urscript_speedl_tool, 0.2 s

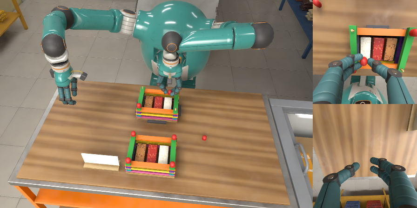R -319 687 653, 0 100 0, -10 0 -100, 24, tips 0 -21 145, 12 20 147, -12 20 146. L 56 720 721, 0 100 -1, -99 1 12, 10, tips 0 14 146, 12 -13 146, -12 -14 147. Base. Camera 839, 0 74 67, 100 0 0

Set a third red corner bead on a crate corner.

speedl(in_tool([0.000, 0.000, 0.000, 0.00, 0.00, 0.00]), a=5) # right
rq_move(206) # right
set_thumb([0.000, 0.000, 0.000]) # right
set_index([0.000, 0.000, 0.000]) # right
set_middle([0.000, 0.000, 0.000]) # right
speedl(in_tool([-0.095, 0.227, -0.014, 0.04, -0.03, -0.06]), a=5) # left
rq_move(239) # left
set_thumb([0.000, 0.000, 0.000]) # left
set_index([0.000, 0.000, 0.000]) # left
set_middle([0.000, 0.000, 0.000]) # left
set_base([0.000, 0.000, 0.00])
